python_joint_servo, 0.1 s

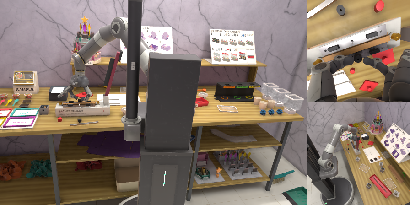R joints -45 45 7 84 -18 54 -40, 474 506 93, 2 8 -100, 21 97 9, 24, tips 0 -25 158, 30 123 158, 0 22 160, -30 125 157. Torso joints 734. Base. Camera -1008 149 739, 91 -8 -40, -6 -100 7
arm.servo_j([-0.785, 0.789, 0.123, 1.468, -0.318, 0.945, -0.693])
arm.gripper.move(0.024)
arm.move_thumb(0.000, -0.025, 0.158)
arm.move_index(0.030, 0.123, 0.158)
arm.move_middle(0.000, 0.022, 0.160)
arm.move_ring(-0.030, 0.125, 0.157)
torso.move(0.734)
base.move(0.000, 0.000, 0.000)

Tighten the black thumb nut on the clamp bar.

arm.servo_j([-0.761, 0.793, 0.155, 1.462, -0.341, 0.958, -0.801])
arm.move_index(0.030, 0.125, 0.156)
